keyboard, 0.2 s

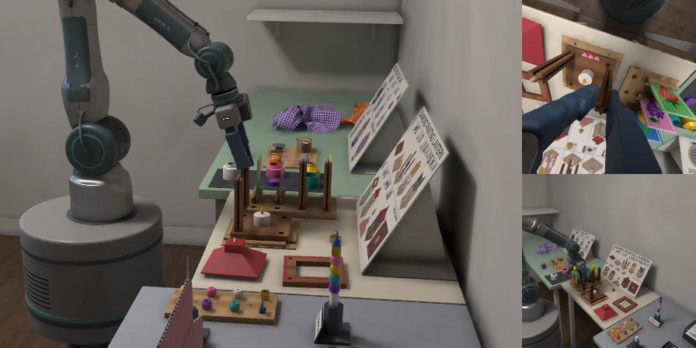R -28 491 1621, 29 96 -2, 11 -1 99, 17. Base. Camera 637, 0 30 95, 100 -1 0

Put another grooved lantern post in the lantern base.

> a1 f3 s2 x17
